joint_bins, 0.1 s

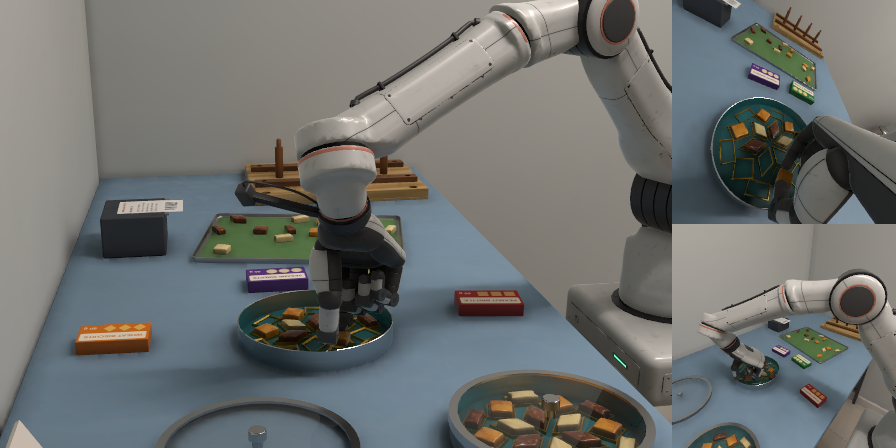R joints -23 33 82 -52 104 109, 610 142 23, 7 13 -99, -41 -90 -15, 9, tips 24 44 155, 26 85 157, 9 63 91, -15 60 82, -31 58 74. Torso joints 377. Base. Camera 777 1225 526, -14 -94 -30, -99 15 0

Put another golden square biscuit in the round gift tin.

129 127 129 128 127 128 0 128 128 128 128 128 128 128 128 128 128 128 128 128 128 128 128 128 128 128
